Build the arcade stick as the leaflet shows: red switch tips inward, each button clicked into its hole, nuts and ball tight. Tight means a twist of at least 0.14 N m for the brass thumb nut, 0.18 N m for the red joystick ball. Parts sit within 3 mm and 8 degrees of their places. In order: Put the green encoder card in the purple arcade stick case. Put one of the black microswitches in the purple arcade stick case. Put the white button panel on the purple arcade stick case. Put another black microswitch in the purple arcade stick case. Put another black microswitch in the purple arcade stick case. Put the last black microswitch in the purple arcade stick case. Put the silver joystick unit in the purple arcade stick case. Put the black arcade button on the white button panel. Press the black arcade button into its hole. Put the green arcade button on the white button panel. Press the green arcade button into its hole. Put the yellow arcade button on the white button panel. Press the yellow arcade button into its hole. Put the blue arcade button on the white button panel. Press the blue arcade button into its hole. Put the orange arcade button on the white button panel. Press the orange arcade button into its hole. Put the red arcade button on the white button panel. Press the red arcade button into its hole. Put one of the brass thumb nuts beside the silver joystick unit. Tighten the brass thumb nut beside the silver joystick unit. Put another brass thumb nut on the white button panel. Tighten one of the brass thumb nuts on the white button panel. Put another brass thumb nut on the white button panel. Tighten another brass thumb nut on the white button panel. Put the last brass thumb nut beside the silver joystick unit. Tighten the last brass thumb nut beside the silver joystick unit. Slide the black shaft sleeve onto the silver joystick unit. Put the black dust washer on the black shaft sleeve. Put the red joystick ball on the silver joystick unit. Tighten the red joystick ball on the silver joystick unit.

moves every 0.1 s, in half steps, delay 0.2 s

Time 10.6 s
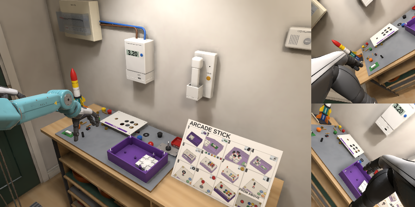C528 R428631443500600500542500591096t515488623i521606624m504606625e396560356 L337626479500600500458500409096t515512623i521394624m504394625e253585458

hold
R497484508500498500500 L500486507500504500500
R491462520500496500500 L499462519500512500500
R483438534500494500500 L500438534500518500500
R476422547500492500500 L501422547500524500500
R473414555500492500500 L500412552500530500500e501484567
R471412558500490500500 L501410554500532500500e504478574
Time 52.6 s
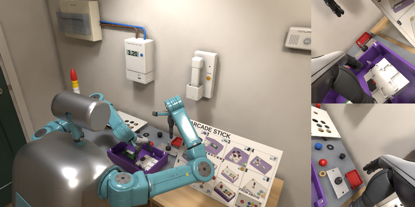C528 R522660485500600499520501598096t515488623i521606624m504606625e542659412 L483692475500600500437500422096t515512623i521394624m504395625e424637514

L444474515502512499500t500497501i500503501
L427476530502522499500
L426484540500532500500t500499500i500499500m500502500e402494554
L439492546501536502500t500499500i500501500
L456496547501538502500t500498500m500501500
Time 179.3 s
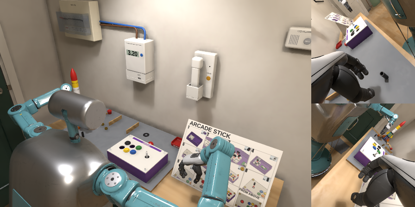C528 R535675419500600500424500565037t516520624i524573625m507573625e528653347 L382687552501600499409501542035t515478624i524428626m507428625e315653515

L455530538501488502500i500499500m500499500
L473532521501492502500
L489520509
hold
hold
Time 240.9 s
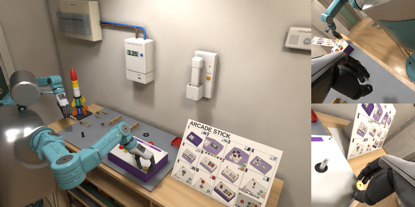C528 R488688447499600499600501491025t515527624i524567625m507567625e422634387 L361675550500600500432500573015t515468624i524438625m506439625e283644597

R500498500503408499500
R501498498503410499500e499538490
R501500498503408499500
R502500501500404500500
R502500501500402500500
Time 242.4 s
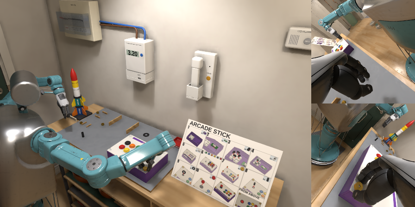C528 R488687447500600501420499560025t515527624i524567625m507567625e448652408 L361675550500600500432500573015t515468624i524438625m506439625e284644597

hold
R500500500498500499500
hold
hold
hold
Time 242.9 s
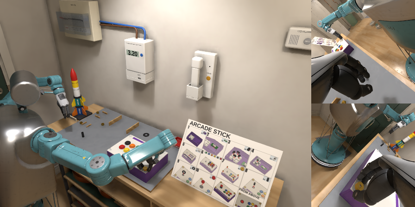C528 R488687447500600500417500556025t515527624i524567625m507567625e448652409 L361675550500600500432500573015t515468624i524438625m506439625e284644597

R502500501t500502500i500499500m500497500
Rt500504500i500496500m500495500
hold
Rt500504500i500496500m500495500
Rt500501500i500496500m500495500
Rt500498500i500496500m500498500
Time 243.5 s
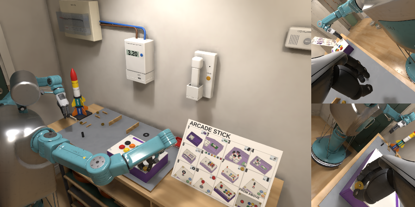C528 R488687447500600500418500557017t515530624i524562625m507562625e448652409 L361675550500600500432500573015t515468624i524438625m506439625e284644597

Rt500499500i500501500
Rt501511498i499497499m499495498
R500500500t502520494i498492497m499490496
Rt502523492i498489497m499488495
R500500500500508500500
R500500500500546500500t502518494i499491497m500491496e472476464 Le502500501
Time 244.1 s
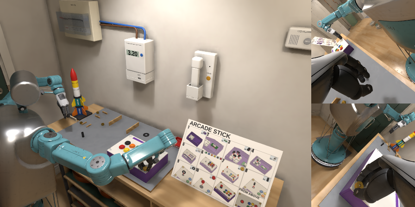C528 R488687447500600500418500557012t515532624i523560625m506559625e448652409 L362675550500600500432500573015t515468624i524438625m506439625e284644597

R498500499500586500500
R500498500498614499500t502519494
R498498499500618500500t503522492i498490496m499490495
R498500499502614501500t504525491i498489496m499488495
R498500499503614499500t504526490i497488496m499488494
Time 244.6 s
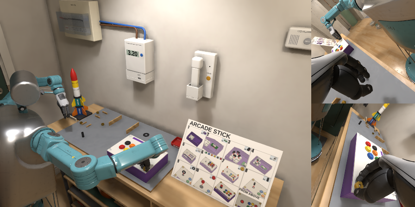C528 R488687447500600499477501597012t514532624i524560625m506559625e434641394 L361675550500600500432500573015t515468624i524438625m506439625e284644597

R498500499501612498500
R498500499501608498500
R500500500503594499500
R500500500503580499500
R500500500501572498500
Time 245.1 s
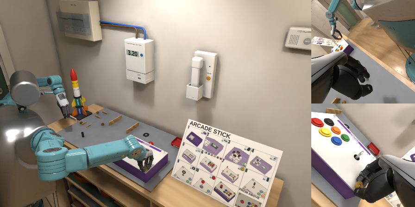C528 R488687447500600499568501573011t514533624i523560625m506558625e416620390 L361675550500600500432500573015t515468624i524438625m506439625e284644597

R499500502500562500500e496386608
R498500503500550500500e501420595
R499500502502542501500e501460554
R499500502502546501500e503486523
R499500502500558500500e509508496
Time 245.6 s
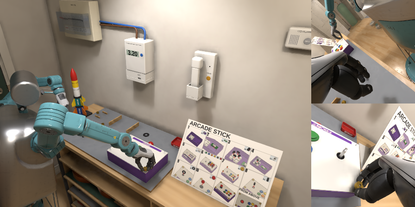C528 R488687447500600500596501529011t512533624i523560625m506558625e414596412 L361675550500600500432500573015t515468624i524438625m506439625e284644597

R500500500499568497500e519524479
R501500498501572498500e531536474
R501500498500562500500t508525490i498488495m499486494e536536481
R500500500500534500500t509523491i498489495m499487494
Rt509519494i499492497m500489496
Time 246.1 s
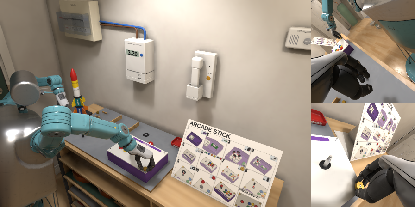C528 R488687447500600500596500473011t511533624i523559625m506560625e420601408 L361675550500600500432500573015t515468624i524438625m506439625e283644597

Rt509521492i498491497m500488495
Rt509524491i498489496m500487494
Rt505515495i498493497m499492496
Rt501502499i500499499m499498499
Rt500499500i500501500m499501500
